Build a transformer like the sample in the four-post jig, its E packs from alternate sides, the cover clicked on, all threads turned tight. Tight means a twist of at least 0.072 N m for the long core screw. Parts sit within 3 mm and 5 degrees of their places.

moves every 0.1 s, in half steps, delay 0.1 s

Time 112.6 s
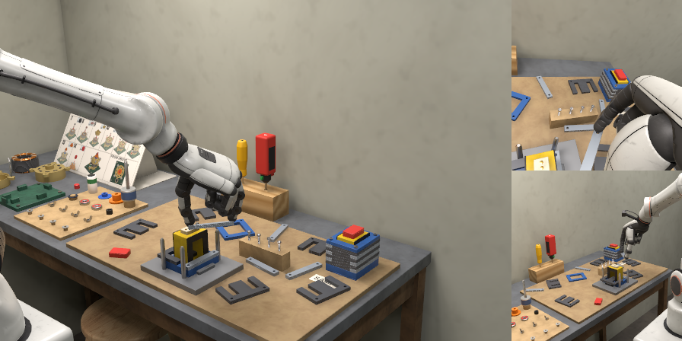C519 R474631563496596527599501514046t522519677i522609678m509564589r485561579l469559572e352538504

R497500501498532499500
R497498501499532502500
R497500501499536502500
R497500501499538502500
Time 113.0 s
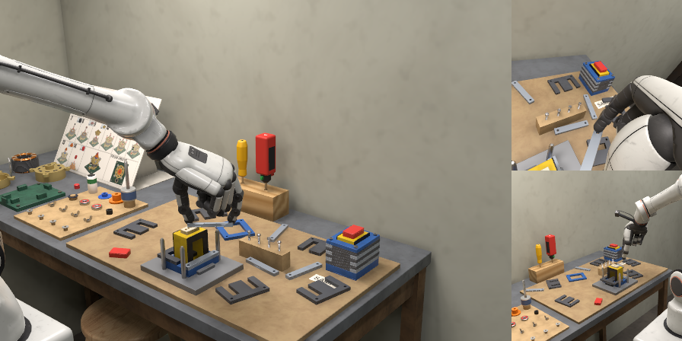C519 R474631563502596527599501489046t522519677i522609678m509564589r485561579l469559572e351538501

R496500502499542502500
R491500506499550502500
R489500510498558499500
R480500516498564499500
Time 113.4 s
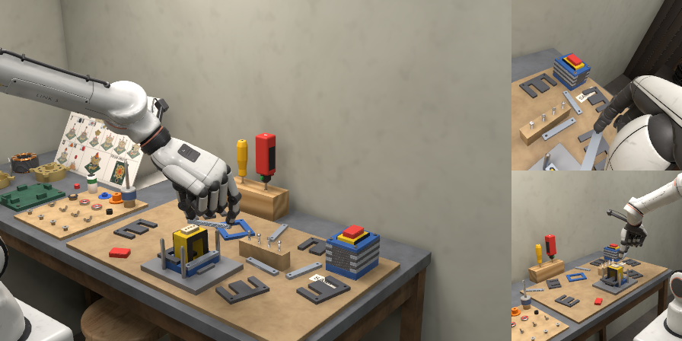C519 R473631563511596525590501457046t522520677i522609678m509564589r485561579l469559572e356537500

R469502525499572502500
R462502533499574502500
R457504537498578503500
R454504537499580504500
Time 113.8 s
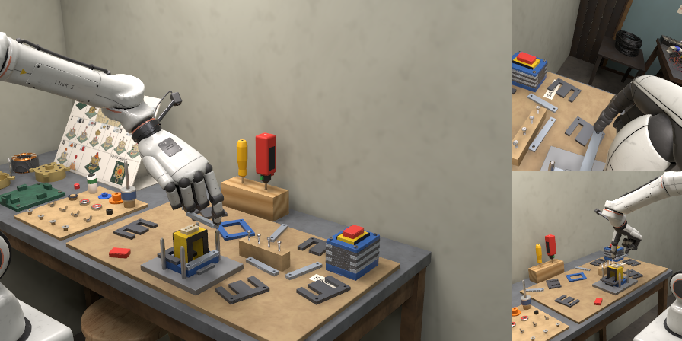C519 R467630568524596516556500417046t522520677i522610678m509564589r485561579l469559572e369536510

R455506540499580504500
R456504538502580504500
R456506538502580504500
R457506537502580504500
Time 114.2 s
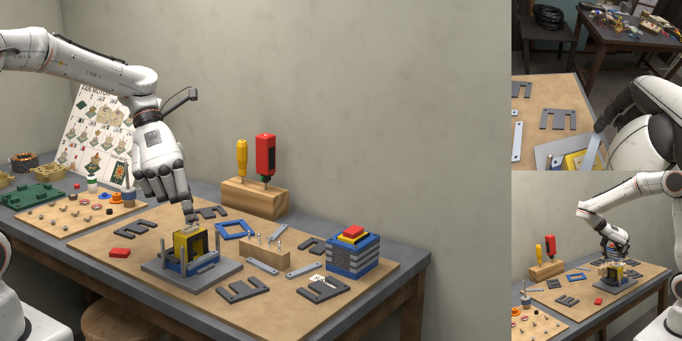C519 R459630575529596503506501400046t522520677i522610678m509564589r485561579l469559572e379538525

R459510538502580504500
R462526533498572499500
R464552529494562491500
R471576522489542483500
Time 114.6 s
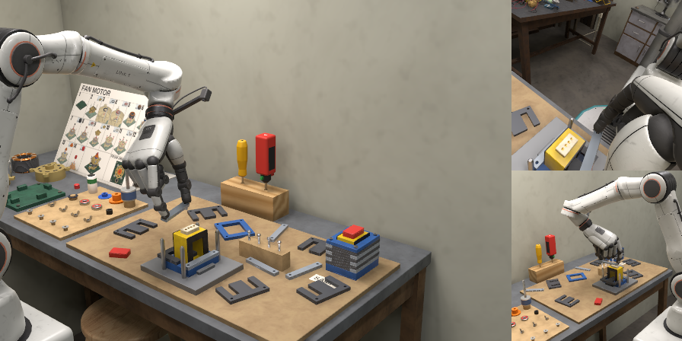C519 R450634582528595484446502416046t522520677i522610678m509564589r485561579l469559572e391546543

R481588514484520480500
R487576506487508484500
R492548502492502490500
R496520499498500496500
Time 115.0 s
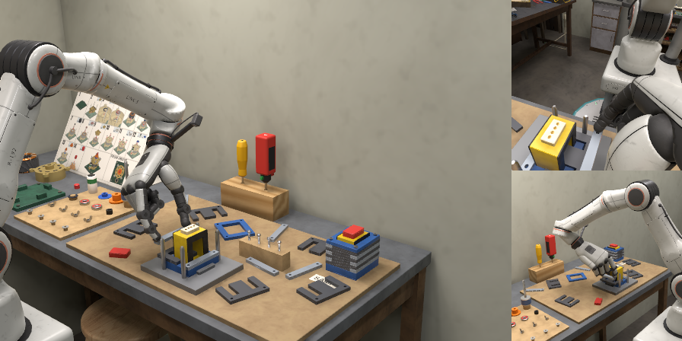C519 R447650585537587469434501425046t522520677i522610678m509564589r485561579l469559572e394551553

hold
hold
hold
hold
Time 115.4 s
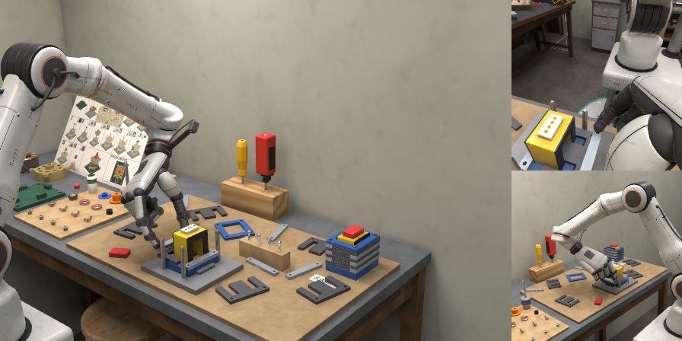C519 R447651585538587468434502425046t522520677i522610678m509564589r485561579l469559572e394552554

R499498497
hold
R501498496
R501498496
hold
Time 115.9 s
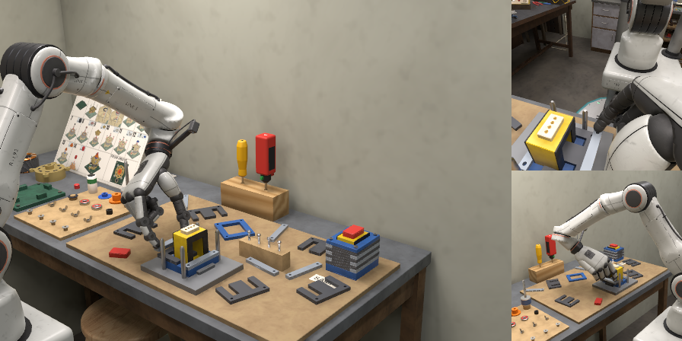C519 R447651584538587469434502425046t522520677i522610678m509564589r485561579l469559572e394552553

hold
R506502494495500497500t501518498i501482497
R513506492492502495500t501516498i501484497
R512508493t501514498i501486498
R506504494498500499500t501513498i501487498
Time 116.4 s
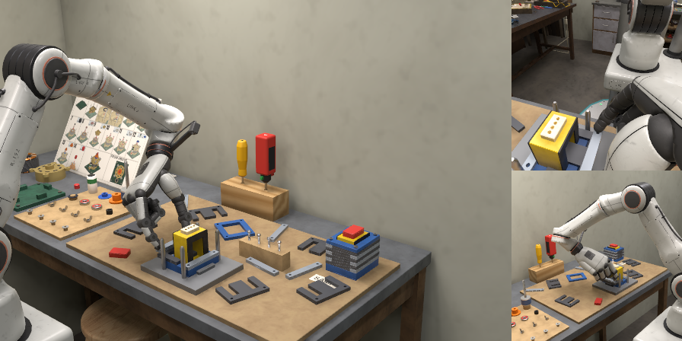C519 R449652583540585465434500425046t522519677i522609678m509564589r485561579l469559572e396553555

Rt500512499
Ri500488499
R498498499i500489499
Rt501511499
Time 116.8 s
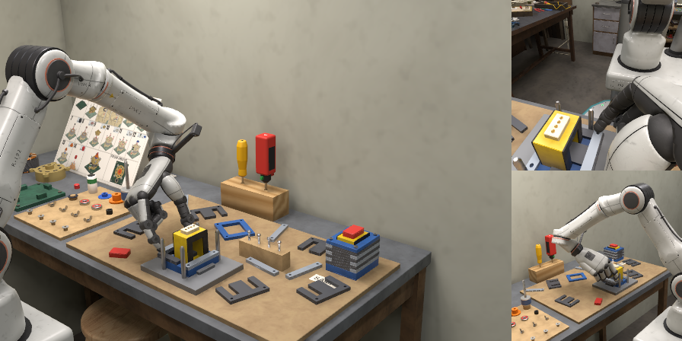C519 R449653583540585465434500425046t521519677i521609678m509564589r485561579l469559572e396553555

hold
Rt500507499i501494499m500499504r500499502l501499502
Rt500501500i501502500m500499508r500497509l501497507
Rt500497500i500507500m500498514r500499509l501498508
Rt500495500i500508500m500498511r500498510l501498509
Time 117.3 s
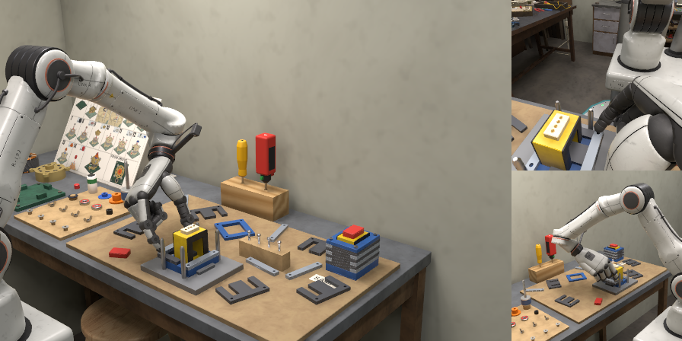C519 R449653583540585465434500425046t521520676i521610678m509563593r486559583l469558575e396553555

Rt500496500m499500508r500499507
Ri500502500
R499500497m500501501l500500501
hold
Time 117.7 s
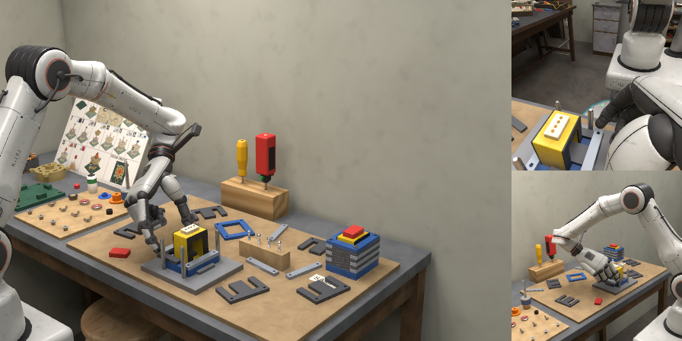C519 R449653583540585465434500425054t521515677i521618678m509562605r486557594l469556584e396553555

R499496497
R498490499
R495492504507500507500
R491498511516500515500t500503500i500498500
R487506513520500520500t500505500i500496500
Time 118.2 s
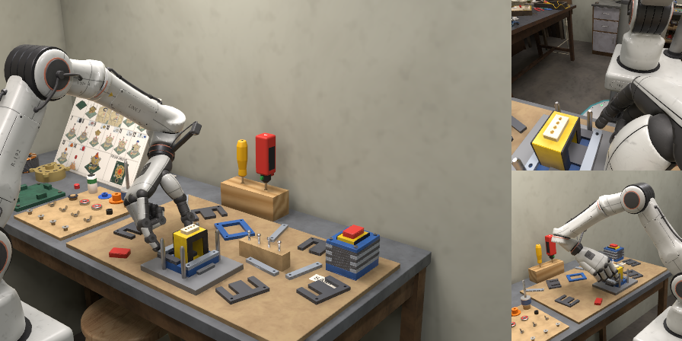C519 R448652584537587468434500425053t521515677i521618678m509562605r486558594l469556584e396552554

R485514512521498523500t500505500i500496500
R493520503521500523500t500504500i500495500
R504522493519500519500t500504500i500495500
R513514487511500512500t500501500i500498500
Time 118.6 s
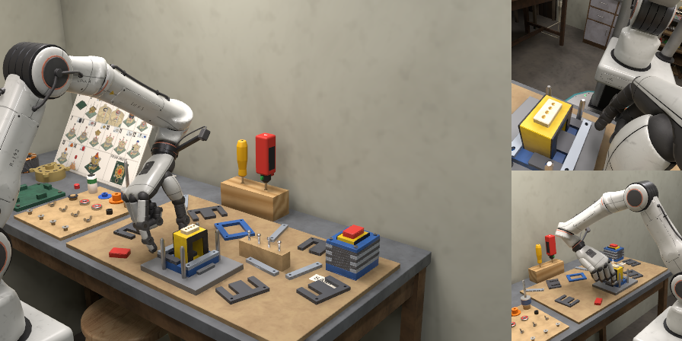C519 R445655587524595480434501425046t521520677i521613678m509562605r486558594l469556584e397551551

R515504484t500505499i500495499m500500498r500500498l501500499
R516500482t501500500i500498500m500499500r500499500l501500500
R515498481t501504500i501495500m500500499r500500499
R511498486500500500500t501507500i501493500m500500496r500500496l500501497
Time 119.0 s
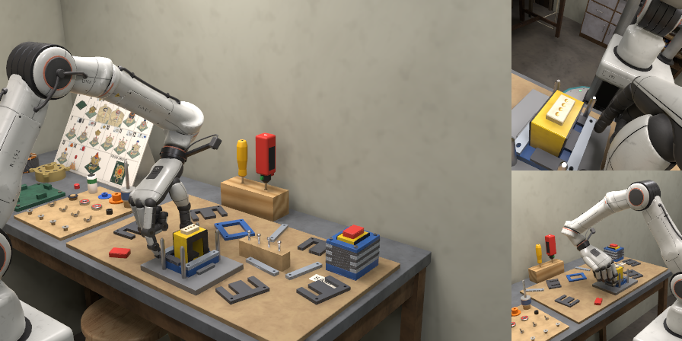C519 R448657585518597485434501425040t521524676i521608678m509562604r486557593l470556584e399551549

R508498491t500506499i500495499m500500495l501500496
Rt500502500i500499500m500500495r500500496l501501496
Rt500499500i500502500m500500496r500501496l500501497
Rt501498500i500503500
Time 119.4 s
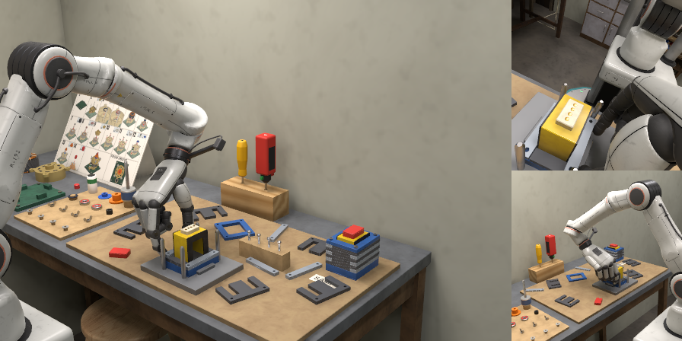C519 R450657583518597485434501425032t521529676i522603678m509562599r486557589l470556580e400551549

Rt501497500i500503500m500500499r500501499
Rm500500501r500500501l501499501
R494496501t500497500i500502500m500500503r500500503l501499502
R492494505t500496500i500504500m500500506l500500502
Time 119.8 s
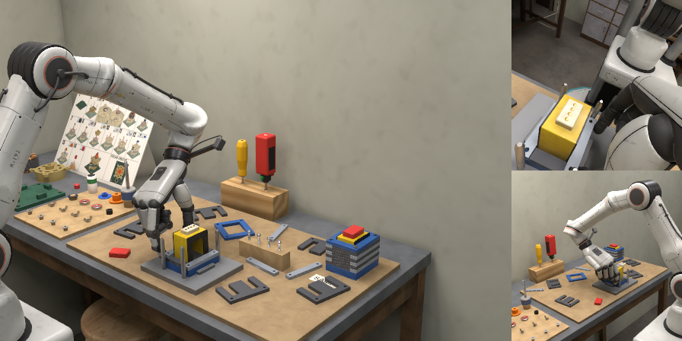C519 R450657583518597485434501425036t521527676i522606678m509562598r486558587l470557579e399551549

R492486505t500496501i500505501m500500507r500500503l500500504
R497474501t500503501i500498501r500499505l500499505
R499448497t500510500i500490500
R503420495500496500500t500514500i500487500
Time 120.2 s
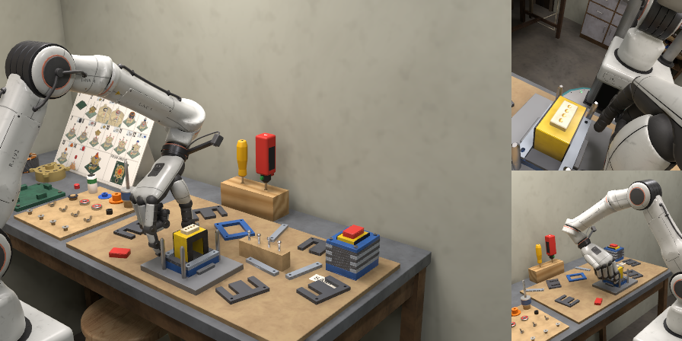C519 R449654584519597485434501425041t521524677i522610679m509562605r486557591l469556583e398550548

R514404485498482499500t500512500i500486500
R529400471498464496500t500510500i500487500
R551410447495440492500t500510500i500493499
R570422429495418490500t500501500i500497499
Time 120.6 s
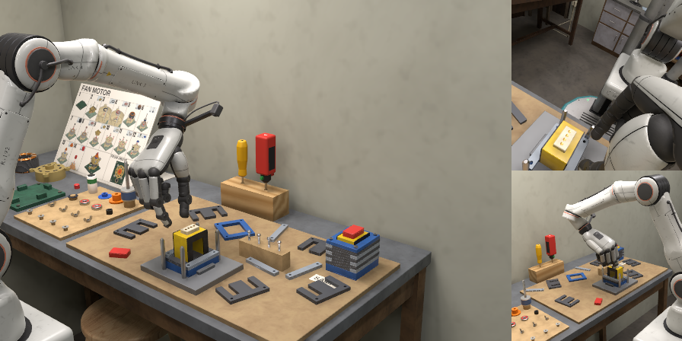C519 R452636581521597488445502416016t521540677i522592679m509562605r486557594l469555585e393545541

R574448424495412490500t501509497i502487496m500500498r500500498l501500498
R570476426497414491500t500501500i500499500m499500500r500500501l501500500
R565492433498422489500t500506499i500496499r500501500l500500499
R559496438499430490500t502522493i503482493m500500497r500501497l500501497
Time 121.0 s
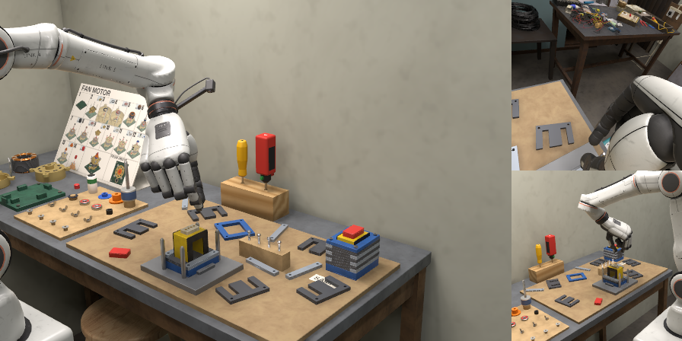C519 R470625565531595506511503401005t522547676i523584677m509562605r486557593l470555584e375536517

R557498442501434491500t499499501i499502501m500500501r500500501l500500501
R552500446503436492500t500503499i500499500m501500500r500499500l501500500
R550500449503438492500t501506498i501495499m500500495r500500496l501501496
R545500453505440492500t500494502i499506502m500500501r500500501l500500501
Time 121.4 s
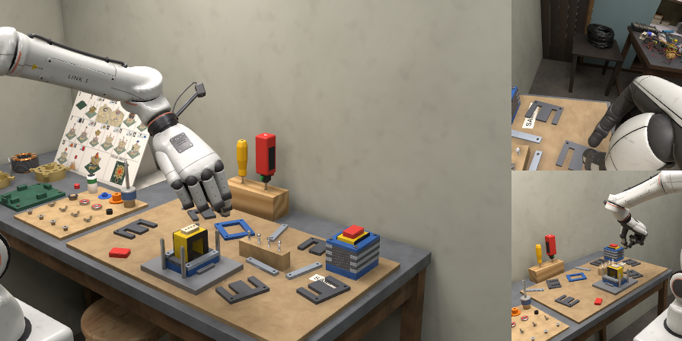C519 R481625556529593521552503415000t522553675i523580676m509562605r486557593l470556584e364536506

R535504465504448493500
R524506475504454493500m500500503r500500503l500500503
R515510484505458496500m500500501l500500501
R510512488505466496500
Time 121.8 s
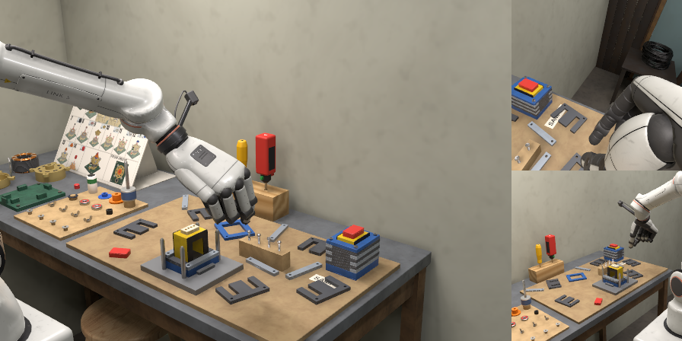C519 R488625549521591535582503443004t521548677i522585678m509562605r486557594l470556585e355537504

R505514492503472495500
R503518495503474495500
R503518495504476498500
R503520495503478499500
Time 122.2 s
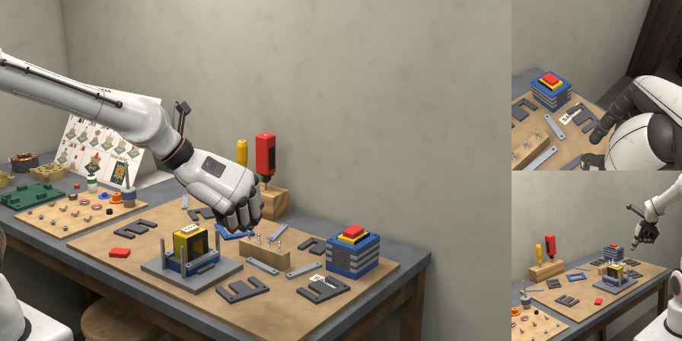C519 R489628548514590541593502464006t522547677i522585678m509562606r486557594l470556585e354537506

R503522495503478499500
R502524497504478498500
R504524498504478498500
R503526499504476501500
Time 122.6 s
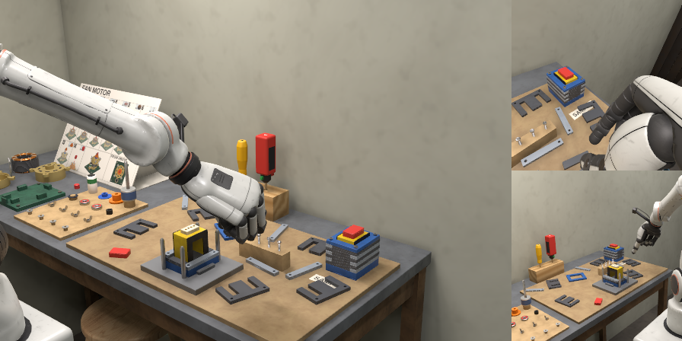C519 R490634548506589545598502482006t522547677i522585678m509562606r486557594l470556585e360536509

R504526498504474501500
R504530498504472501500
R504536498504466501500
R504540501506460499500
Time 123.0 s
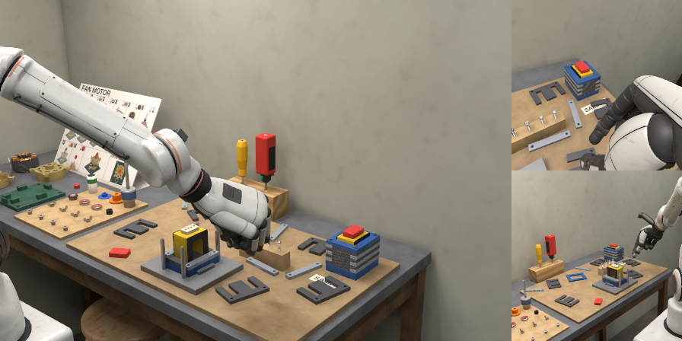C519 R490640548496588548600503503006t522547677i522585678m509562606r486557594l470556585e372536510

R504550501507452500500
R507562500508444503500
R507566500508442503500
R504552501506456502500
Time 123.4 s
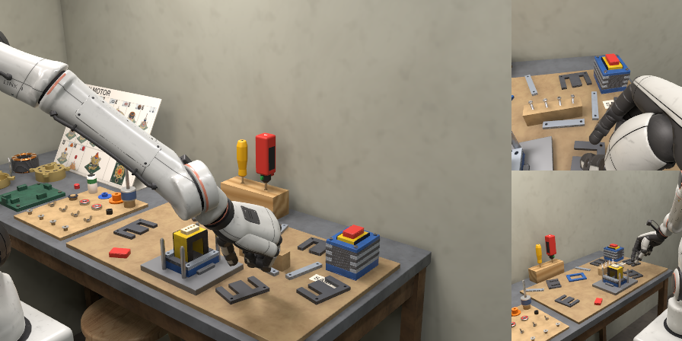C519 R491649548480586547594503534006t522547677i522585678m509562606r486557594l470556585e389538508

R502530501503476502500
R498512499502490501500
hold
R496498499500500500500
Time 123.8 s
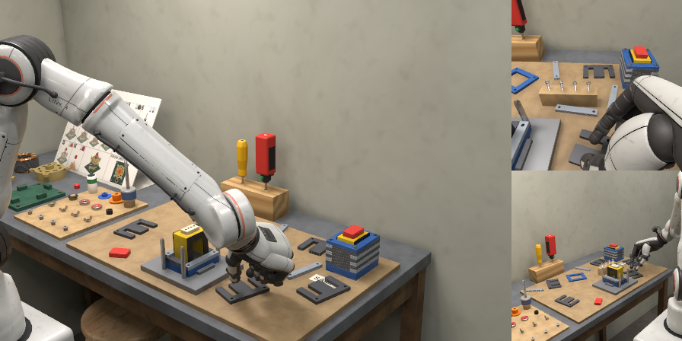C519 R491657548469584544584502555006t522547677i522585678m509562606r486557594l470556585e404543506

hold
R499504502
R499520502
R499532502
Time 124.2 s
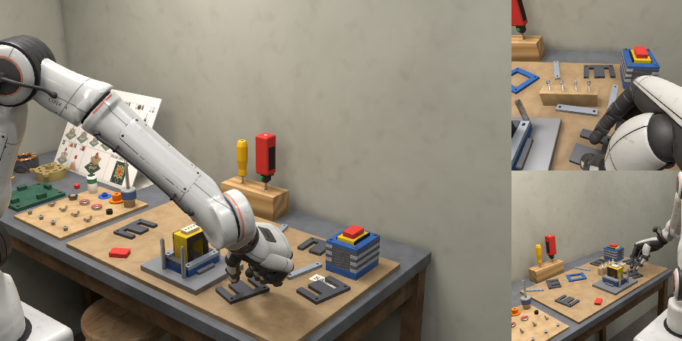C519 R491658548469584544584503555006t522547677i522585678m509562606r486557594l470556585e405544506

R499528502
R499516502
hold
R498502499
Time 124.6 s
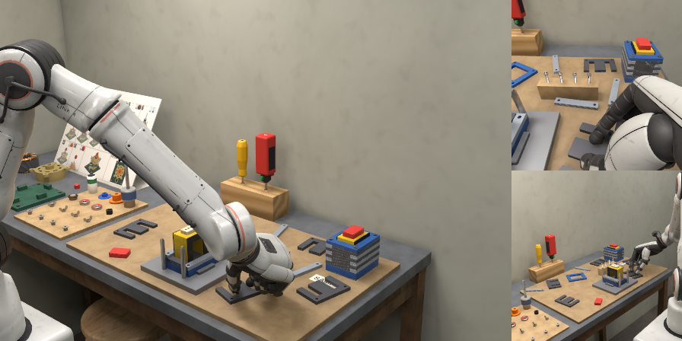C519 R491663548469584544584503555005t522547677i522585678m509562606r486557594l470556585e407545506

Rt500505500i500498501
Rt500506500i500497501
Rt499506499i500496500
Rt499506500i500493500
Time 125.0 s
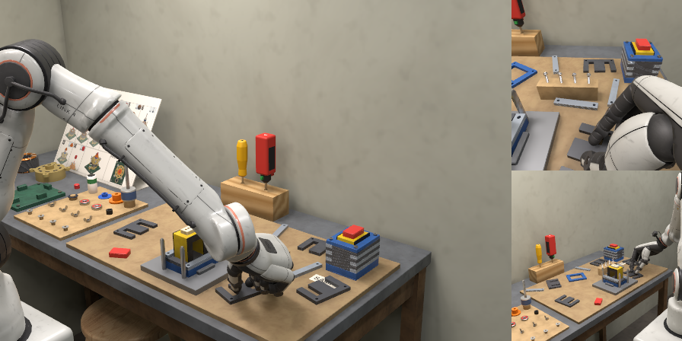C519 R491663548469584544584502555000t522551677i523583679m509562606r486557594l470556585e407545506

Rt499500500
Ri501492499
Rt500507498i501494498m500500499l501500499
Rt500516495i502488495m500500496r500501496l501500497
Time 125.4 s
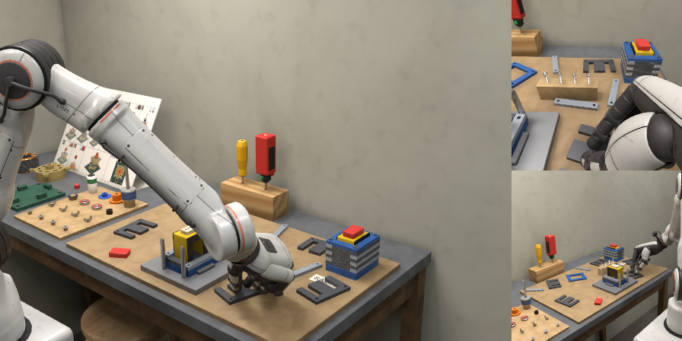C519 R491663548469584544584502555000t522550677i523577679m509562606r486557594l470556585e407545506

Rt501523492i503481492m500499495r500500496l501500496
Rt502524492i504479492m500500495r500500496l501501496
Ri504479492m500500495r499500496l501501496
Rm500500496r499500496
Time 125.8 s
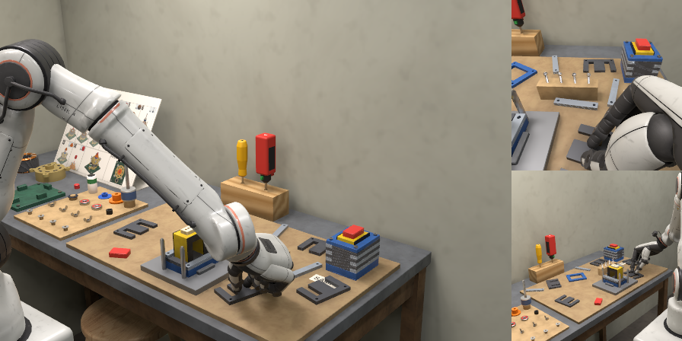C519 R491663548469584544584503555000t522551677i524578679m509562599r486557588l470557579e407545506

Rt501523492m500500496r500501496l500501497
Rm500500496r500501496l500501497
Rm500500496r500501496l500501497
R497502501m500500496r500501496l500501497
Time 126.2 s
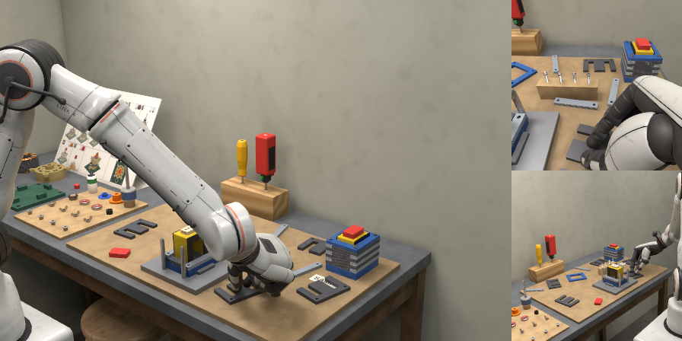C519 R491663548469584544584503555000t522551677i524578679m509562594r486558584l470558576e407545506

R497498501
R496492502m500501497r499502498l500501498
R494486506500496500500
R487480513500492500500m500502498r499502499
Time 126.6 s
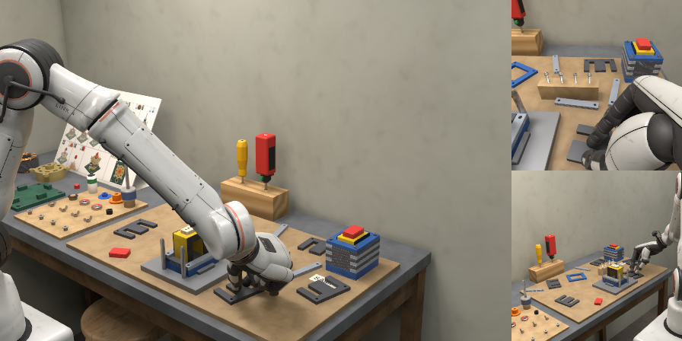C519 R491662548469584543584503555000t520552677i524578679m509563590r486559580l469559573e407544506

R474464529499482497500
R460452543498472496500
R453450550497468498500
R455458547498470499500
